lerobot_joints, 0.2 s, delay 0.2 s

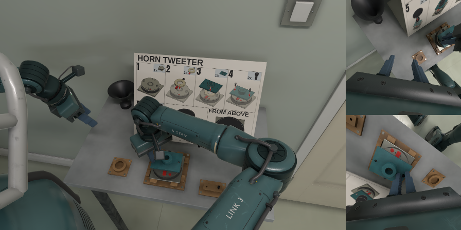R joints 85 22 -95 103 -96 84 -155, 406 -31 68, 0 1 -100, -84 55 0, 12. L joints 84 62 -76 131 -99 81 37, 400 179 173, 31 -20 -93, -54 -84 0, 47. Torso joints 356. Base. Camera 72 -273 709, 60 30 -74, 40 -91 -5
{"right_j1.pos": 85.3, "right_j2.pos": 21.7, "right_j3.pos": -94.7, "right_j4.pos": 103.3, "right_j5.pos": -95.8, "right_j6.pos": 84.4, "right_j7.pos": -154.9, "right_grip.pos": 11, "left_j1.pos": 84.2, "left_j2.pos": 61.5, "left_j3.pos": -75.6, "left_j4.pos": 131.4, "left_j5.pos": -99.0, "left_j6.pos": 81.4, "left_j7.pos": 37.0, "left_grip.pos": 43, "t1.pos": 355.8, "forward.pos": 0.0, "left.pos": 0.0, "turn_left.pos": 0.0}

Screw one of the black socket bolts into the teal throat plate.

{"right_j1.pos": 85.6, "right_j2.pos": 21.7, "right_j3.pos": -94.9, "right_j4.pos": 103.1, "right_j5.pos": -95.4, "right_j6.pos": 84.3, "right_j7.pos": -167.9, "right_grip.pos": 0, "left_j1.pos": 84.2, "left_j2.pos": 61.5, "left_j3.pos": -75.6, "left_j4.pos": 131.4, "left_j5.pos": -99.0, "left_j6.pos": 81.4, "left_j7.pos": 37.0, "left_grip.pos": 43, "t1.pos": 355.8, "forward.pos": 0.0, "left.pos": -0.1, "turn_left.pos": 0.0}
